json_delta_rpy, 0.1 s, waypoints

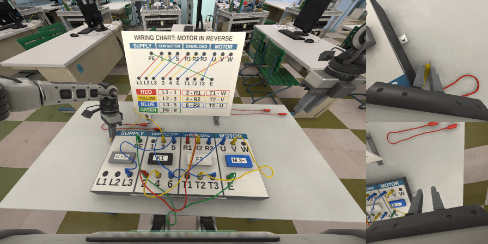R 412 -400 215, 0 0 -100, 0 -100 0, 21. L 430 325 20, -43 13 -89, 66 73 -21, 13. Base. Head 0 50. Camera 117 0 496, 64 0 -77, 0 -100 0

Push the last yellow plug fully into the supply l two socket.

{"right": {"position": {"x": 0.7, "y": -0.1, "z": -0.4}}, "left": {"position": {"x": 0.0, "y": 2.0, "z": 4.0}, "rotation": {"roll": 0.0, "pitch": -0.2, "yaw": 0.6}, "grip": 0.11}, "base": {"forward": -0.6, "left": 0.0, "turn_left": 0.0}, "head": {"pan": -0.1, "tilt": -0.1}}
